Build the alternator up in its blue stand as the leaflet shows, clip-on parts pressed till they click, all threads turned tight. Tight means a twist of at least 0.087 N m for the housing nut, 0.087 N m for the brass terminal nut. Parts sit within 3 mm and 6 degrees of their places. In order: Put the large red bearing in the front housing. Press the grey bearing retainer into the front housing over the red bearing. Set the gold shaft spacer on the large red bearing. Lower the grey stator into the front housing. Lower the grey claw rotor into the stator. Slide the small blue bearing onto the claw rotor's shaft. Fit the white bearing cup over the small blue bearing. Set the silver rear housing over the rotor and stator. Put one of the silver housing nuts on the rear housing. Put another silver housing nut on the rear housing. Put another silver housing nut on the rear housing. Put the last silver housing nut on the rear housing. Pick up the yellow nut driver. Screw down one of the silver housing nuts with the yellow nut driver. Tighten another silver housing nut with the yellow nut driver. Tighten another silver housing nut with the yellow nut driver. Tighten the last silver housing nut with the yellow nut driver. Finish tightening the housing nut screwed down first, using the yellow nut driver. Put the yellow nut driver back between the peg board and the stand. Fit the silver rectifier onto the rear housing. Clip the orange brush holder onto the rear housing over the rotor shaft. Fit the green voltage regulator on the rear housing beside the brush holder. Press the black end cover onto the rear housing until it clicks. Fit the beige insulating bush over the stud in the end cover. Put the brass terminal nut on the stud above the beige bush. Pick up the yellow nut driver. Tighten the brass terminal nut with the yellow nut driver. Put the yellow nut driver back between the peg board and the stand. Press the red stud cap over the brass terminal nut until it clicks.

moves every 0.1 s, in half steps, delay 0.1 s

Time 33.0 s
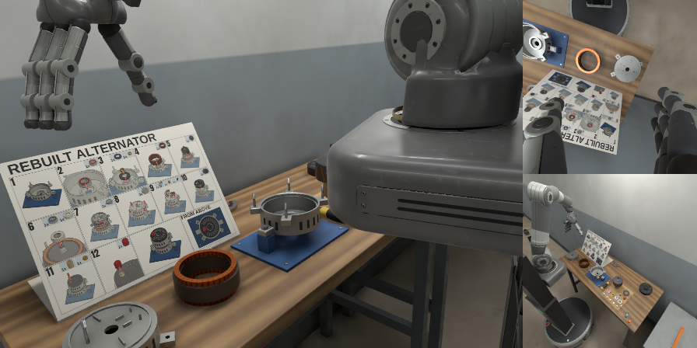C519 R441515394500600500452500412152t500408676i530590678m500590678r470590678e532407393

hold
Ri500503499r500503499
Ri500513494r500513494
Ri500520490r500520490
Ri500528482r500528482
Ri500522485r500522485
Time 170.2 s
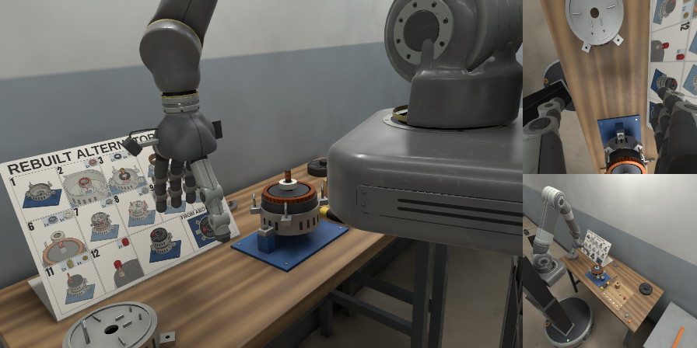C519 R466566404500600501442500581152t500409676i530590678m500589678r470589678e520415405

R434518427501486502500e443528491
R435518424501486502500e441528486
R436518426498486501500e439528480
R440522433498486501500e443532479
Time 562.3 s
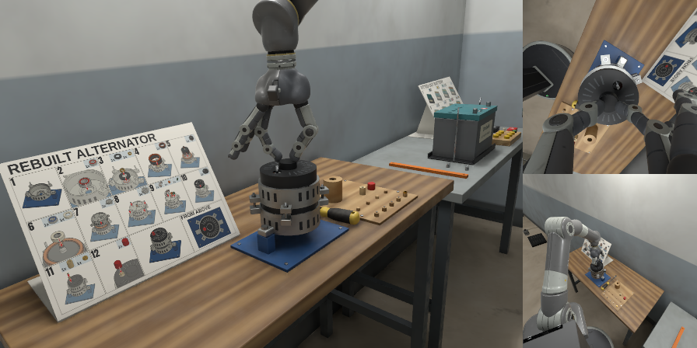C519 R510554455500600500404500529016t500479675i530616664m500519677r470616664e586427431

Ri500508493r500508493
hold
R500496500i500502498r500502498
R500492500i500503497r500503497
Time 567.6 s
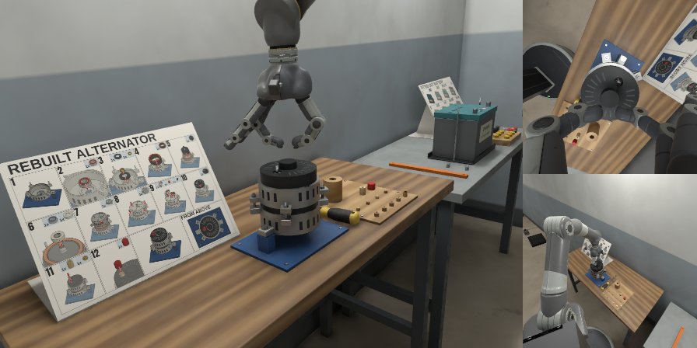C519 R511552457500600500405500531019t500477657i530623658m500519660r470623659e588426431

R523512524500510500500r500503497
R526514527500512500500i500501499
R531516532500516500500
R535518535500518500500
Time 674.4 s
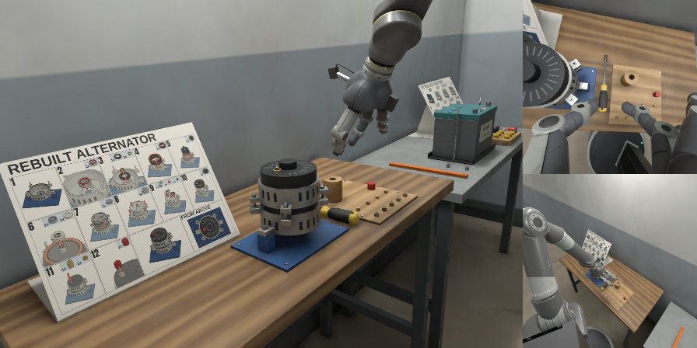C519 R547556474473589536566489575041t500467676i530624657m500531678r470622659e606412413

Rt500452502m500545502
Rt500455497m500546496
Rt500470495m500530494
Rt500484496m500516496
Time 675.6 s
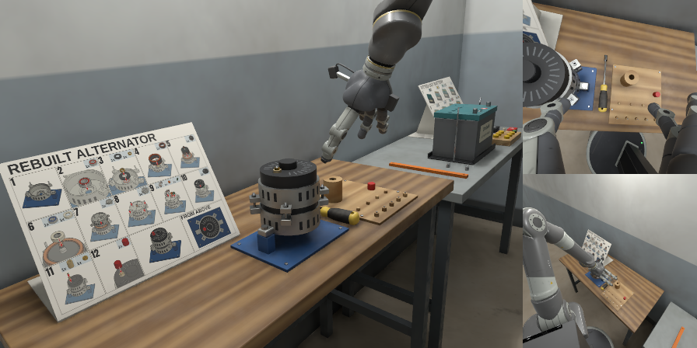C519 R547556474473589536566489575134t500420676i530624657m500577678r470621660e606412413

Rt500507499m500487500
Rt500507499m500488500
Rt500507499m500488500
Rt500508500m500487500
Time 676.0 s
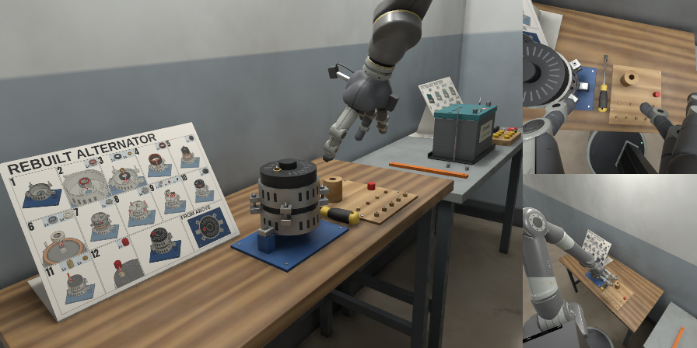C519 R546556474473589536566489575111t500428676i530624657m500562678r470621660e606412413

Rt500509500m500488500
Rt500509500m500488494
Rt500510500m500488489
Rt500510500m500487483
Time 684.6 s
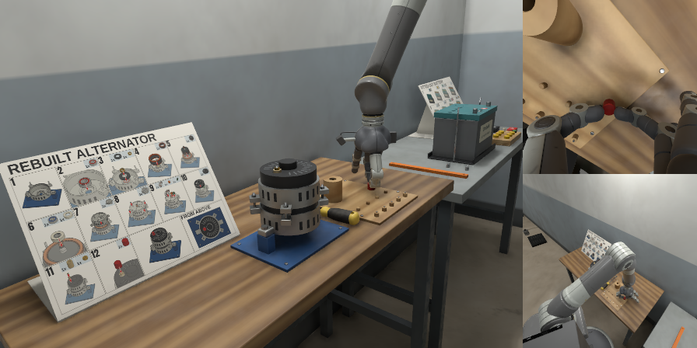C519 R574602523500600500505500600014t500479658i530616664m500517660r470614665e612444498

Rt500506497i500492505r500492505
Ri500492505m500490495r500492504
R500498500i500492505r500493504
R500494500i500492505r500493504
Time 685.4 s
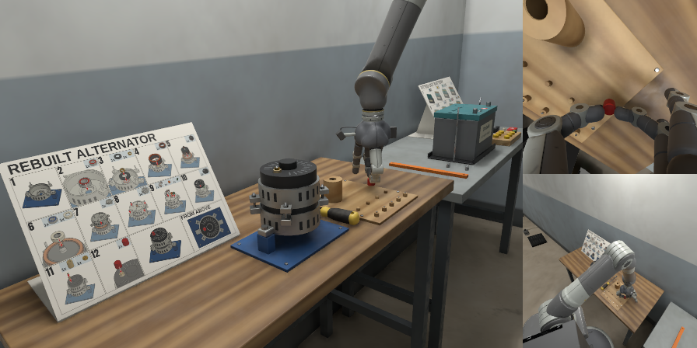C519 R574597523500600500506500600014t500480658i530600675m500517660r470597675e613441497

R478446478500492500500
R465444465500488500500
R452448450499482498500
R442454437499480498500
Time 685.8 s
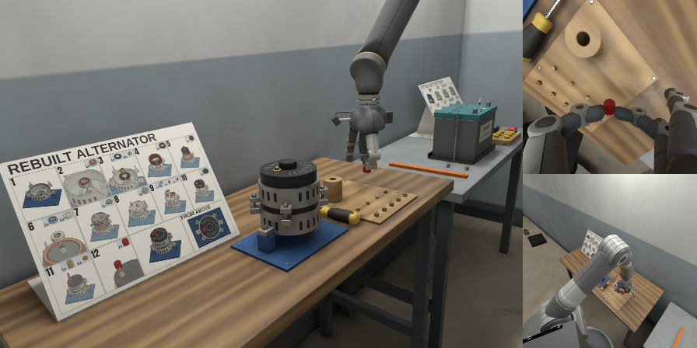C519 R568585516500600501498499600014t500480658i530599675m500517660r470594676e615433491

R436456433500478500500
R433456431498476501500e485482467
R433456431497476499500e484486471
R433458431500476500500e482488470
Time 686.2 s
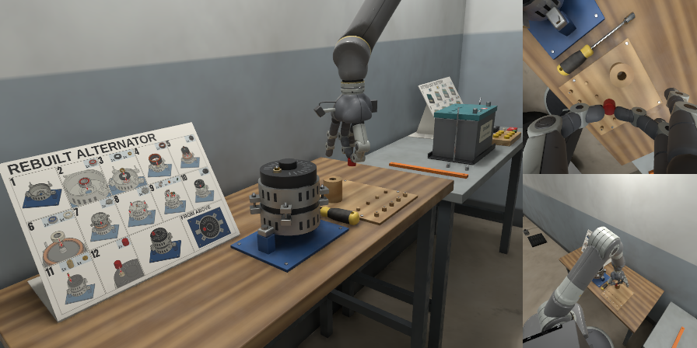C519 R554575501500600500480500598014t500480658i530599675m500517660r470594676e611427482

R431458430500476500500
R433458429498476501500
R433456431498476501500
R433456431500478500500
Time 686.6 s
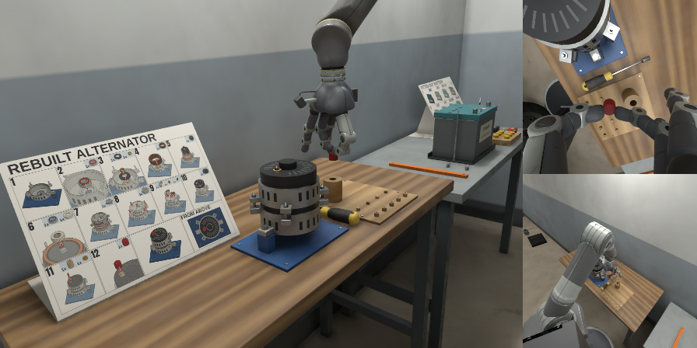C519 R539565485500600500462500593014t500480658i530599675m500517660r470594676e607425475

R433456429500476500500
R433458429500476500500e476504478
R434458433500476500500
R434458433498476501500
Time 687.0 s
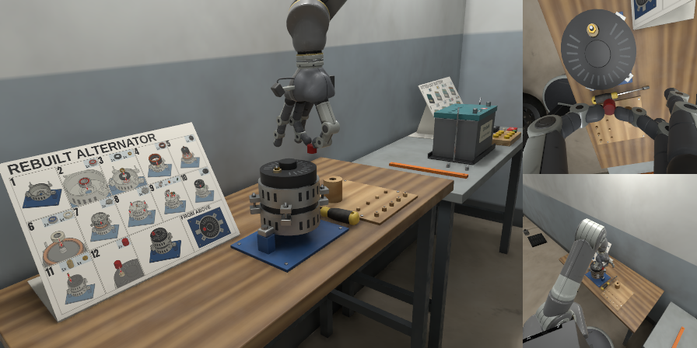C519 R524555469500600500446499584014t500480658i530599675m500517660r470594676e602424468

R433458431500478500500
R437464434500478500500
R446478444500480500500
R459492457500486500500
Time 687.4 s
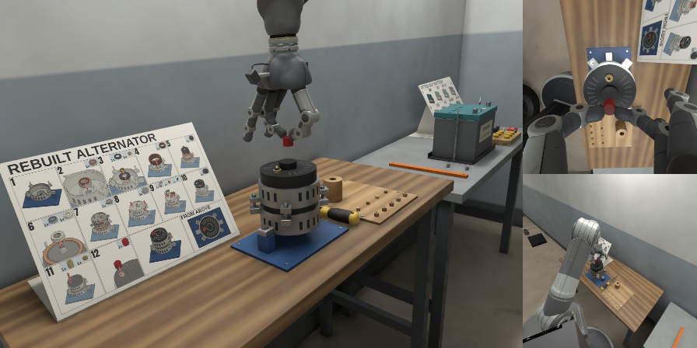C519 R508546453500600500431500572014t500480658i530599675m500517660r470594676e593427461

R472506471498490501500e479520499
R484518484e483518506
R494518496e490510503
R499512498e496504501
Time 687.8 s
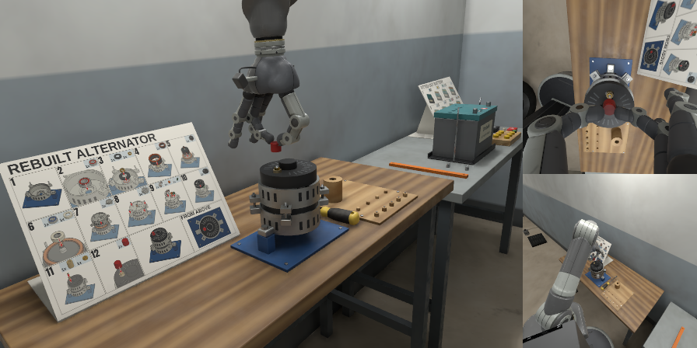C519 R504548449500600500427500569014t500480658i530599675m500517660r470594676e590430460

R502506499e499502503
hold
R500500500
hold
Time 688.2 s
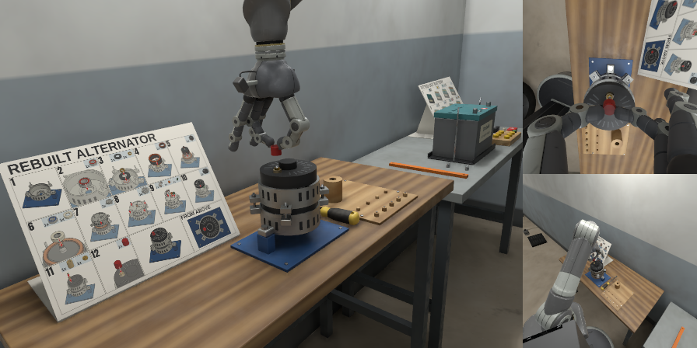C519 R504550449500600500427500569014t500480658i530599675m500517660r470594676e589431461

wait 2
R501504502
R501510502
R500520500
R500526500
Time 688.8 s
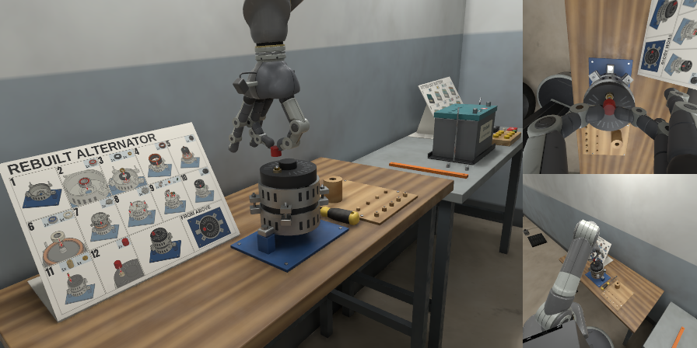C519 R504551449500600500427500569014t500480658i530599675m500517660r470594676e589431461

R500530500
R500528500
R500522500
R500518500
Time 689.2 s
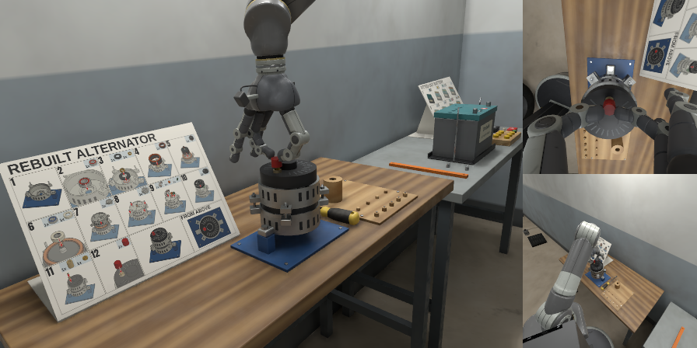C519 R504557449500600500427500569014t500480658i530599675m500517660r470594676e586434461

R500512500
R500506500
hold
hold
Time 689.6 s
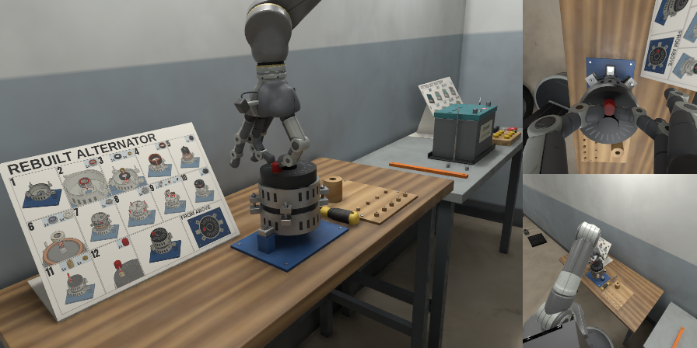C519 R504559449500600500427500569014t500480658i530599675m500517660r470594676e585435461

R500506500
R500510500
R500514500
R500516500
R500516500
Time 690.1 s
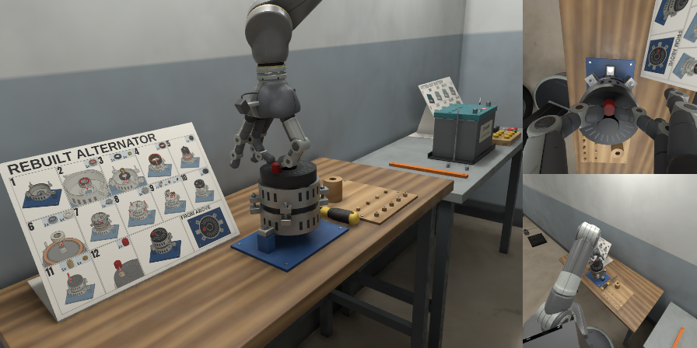C519 R504560449500600500427500569014t500479657i530599675m500517659r470594676e585436461

R500516500
R502516499
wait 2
R500512500
R500508500
R500504500
R500498500
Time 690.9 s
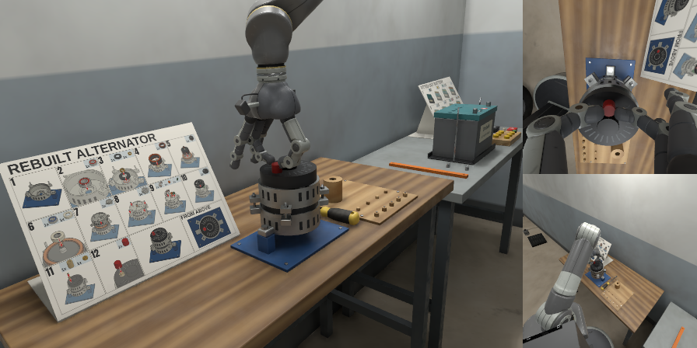C519 R504560449500600500427500569015t500479657i530599675m500517659r470594676e585436461

R502494499
R502494499
R500494500
hold
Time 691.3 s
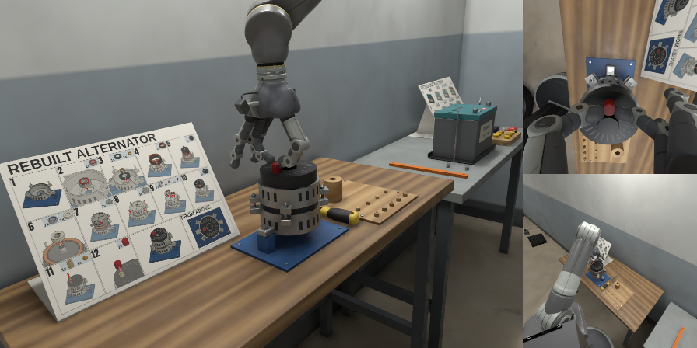C519 R504560449500600500427500569014t500480658i530599675m500517660r470594676e585435461

hold
R500498500t500505497m500492496
Rt500502499m500497499
Rt500499500m500501500
R500500500t500498500m500502500
Rt500496500m500504500
R500500500t500494500i500505497m500507500r500506498
R502496499t500487500i500514491m500514500r500518491
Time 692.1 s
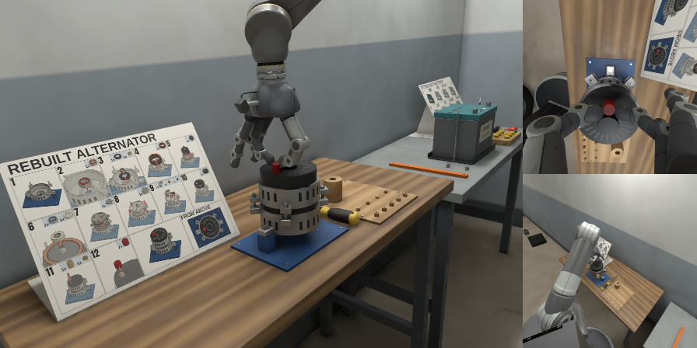C519 R504559449500600500427500569019t500477658i530599675m500519660r470594676e585435461

R502488499t500484505i500519487m500521509r500518490
R502472499t500481514i500518487m500517514r500516490e511490503
R504458499t500485515i500513490m500511512r500515489e517482501
R516446499m500508508e528468495
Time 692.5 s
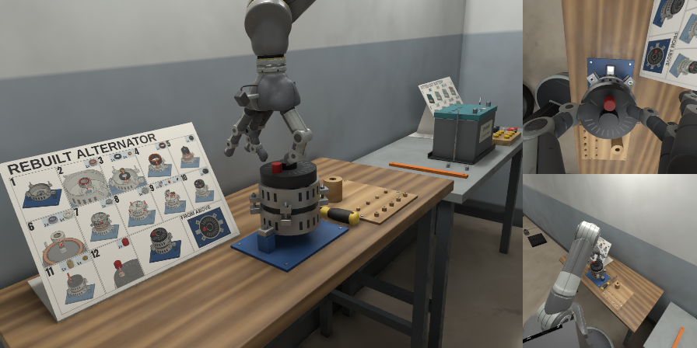C519 R504555449500600500428500569057t500460667i530618662m500540671r470614665e587434461

R530436495500498500500i500504497r500508494e541456491
R548436493t500500501i500502498r500504497e551450490
R556438492i500501499e559448487
R558440492t500501499e560450483
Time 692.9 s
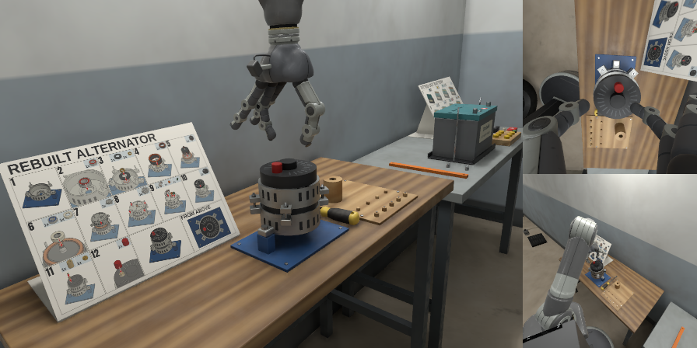C519 R513541448499600500427499568070t500453675i530624658m500546676r470624658e596424460

R556444490t500499500e557456481
R542458493i500505496
R527474498
R512488498i500503497
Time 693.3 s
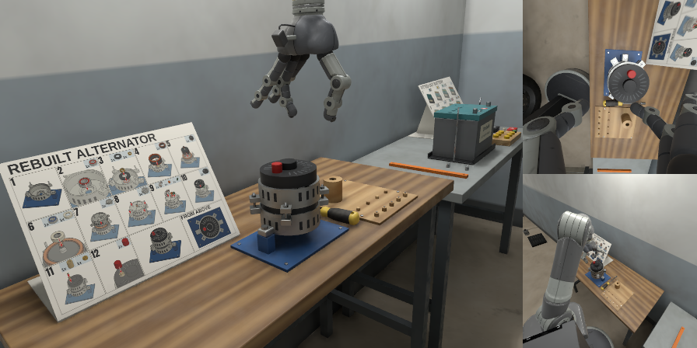C519 R524530446499600500427499568070t500452674i530624658m500546676r470624657e610413455

hold
hold
hold
hold
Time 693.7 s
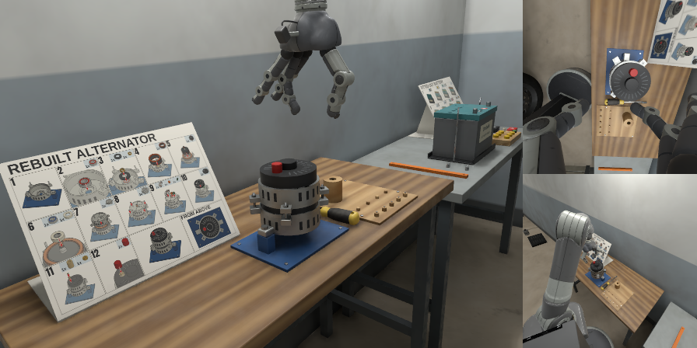C519 R524529446500600500427500568070t500452675i530625657m500546676r470624657e611413455

hold
hold
hold
hold
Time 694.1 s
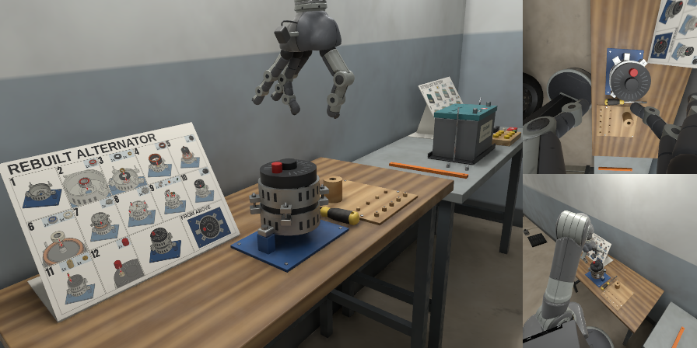C519 R524530446500600500427500568070t500452675i530625657m500546676r470624657e610413455

hold
hold
hold
hold
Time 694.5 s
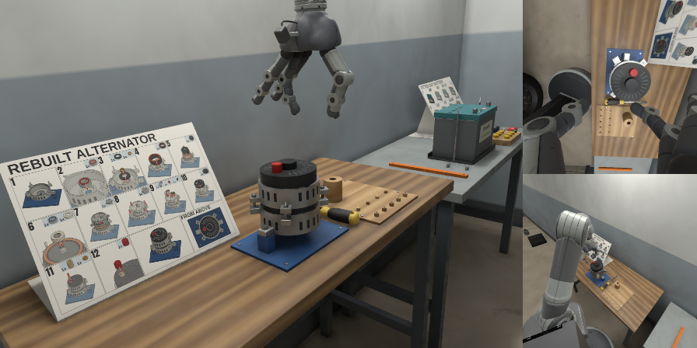C519 R524530446500600500427500568070t500452675i530625657m500546676r470624657e610413455

done
